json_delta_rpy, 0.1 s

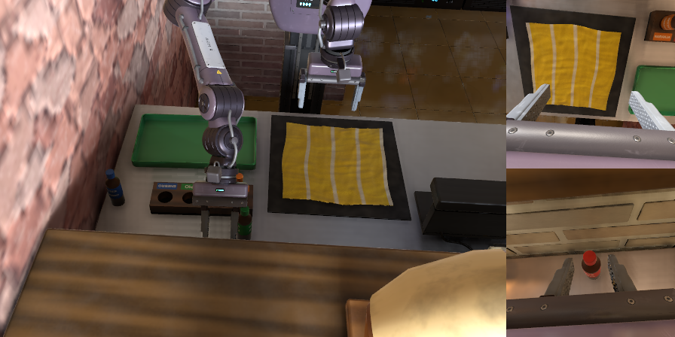R 813 -216 127, 71 2 -71, 2 -100 -1, 46. L 512 5 258, 0 0 -100, 0 -100 0, 110. Base. Camera 1371 -138 991, -66 -2 -75, -5 100 3

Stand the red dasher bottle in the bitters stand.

{"right": {"position": {"x": 5.1, "y": 0.3, "z": -5.0}}, "left": {"position": {"x": 0.3, "y": 0.1, "z": -0.1}}}
